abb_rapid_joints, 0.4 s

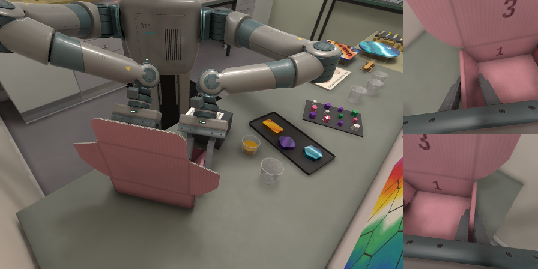R joints 108 17 -116 124 55 -90 129, 615 -84 31, 68 -20 -71, -28 -96 0, 9. L joints 93 38 -97 122 -134 71 -104, 671 108 37, 66 -17 -73, -28 -96 -3, 41. Torso joints 555. Base. Camera 1047 75 550, -73 8 -68, 7 100 5
T_ROB_R: MoveAbsJ [107.5,16.7,-115.7,124.4,55.1,-90.4,128.7], vmax, fine, tool0;
T_ROB_R: g_MoveTo 9.0;
T_ROB_L: MoveAbsJ [92.8,38.4,-97.3,121.9,-133.6,71.5,-104.4], vmax, fine, tool0;
T_ROB_L: g_MoveTo 41.0;
Set_torso [555.0];
Set_base [0.0,0.0,0.0];

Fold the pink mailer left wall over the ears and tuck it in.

T_ROB_R: MoveAbsJ [107.5,16.7,-115.7,124.5,54.9,-90.5,128.9], vmax, fine, tool0;
T_ROB_R: g_MoveTo 0.0;
T_ROB_L: MoveAbsJ [93.3,38.5,-98.2,122.0,-134.5,72.9,-105.5], vmax, fine, tool0;
T_ROB_L: g_MoveTo 24.4;
Set_base [-0.1,0.0,0.0];
